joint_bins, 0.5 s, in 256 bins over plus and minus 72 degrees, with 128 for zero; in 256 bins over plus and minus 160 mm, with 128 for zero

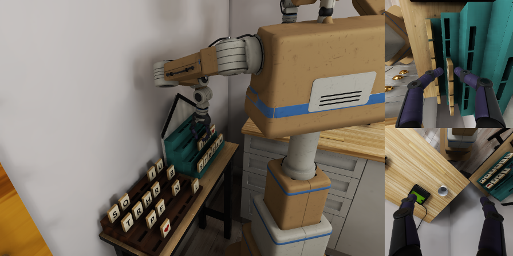R joints 126 3 -106 80 -84 38 74, 397 -101 1304, 0 0 -100, 0 100 0, 126, tips 0 -74 146, 0 74 147. L joints 66 45 -96 99 -71 -27 14, 340 332 955, 7 9 -99, 61 79 11, 22, tips 0 19 146, 0 -19 146. Torso joints 717. Base. Camera -705 515 1646, 85 -12 -51, -18 -98 -6

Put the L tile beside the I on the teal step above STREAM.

128 128 128 128 128 128 128 255 128 128 128 128 128 128 115 148 124 154 138 110 129 44 128 128 128 128 128 128 128 128 128 128
